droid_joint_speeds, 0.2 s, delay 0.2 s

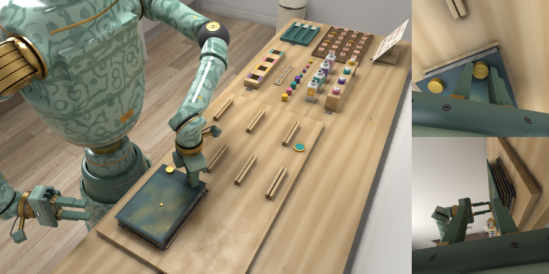R joints -47 11 28 122 145 -51 -8, 277 -322 96, 90 43 -6, -3 -8 -100, 40. L joints 90 -5 -104 72 113 -89 160, 450 -82 72, -1 0 -100, 82 -58 -1, 24. Torso joints 326. Base. Camera 820 -576 813, -39 61 -69, 86 52 -3

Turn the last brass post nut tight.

[0.00, 0.00, 0.00, 0.00, 0.00, 0.00, 0.00, 0.63, -0.18, 0.03, 0.24, -0.01, -0.14, -0.25, -2.06, 0.84, 0.000, 0.000, 0.000, 0.00]
